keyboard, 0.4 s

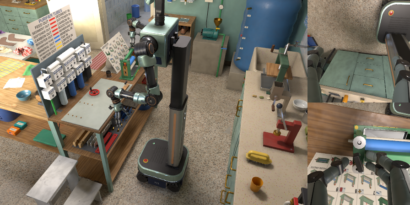R -213 1046 2248, -1 100 0, -13 0 -99, 31, tips 0 -27 145, 12 21 146, -12 21 146. L -232 1216 1322, 29 92 -28, 38 16 91, 126, tips 0 75 145, 12 -74 147, -12 -74 147. Base. Camera 1293, -1 62 78, 100 1 0

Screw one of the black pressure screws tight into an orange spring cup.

R> a1 w1 x16 thumb 0 7 -2 index 0 -6 -2 middle 0 -6 -1
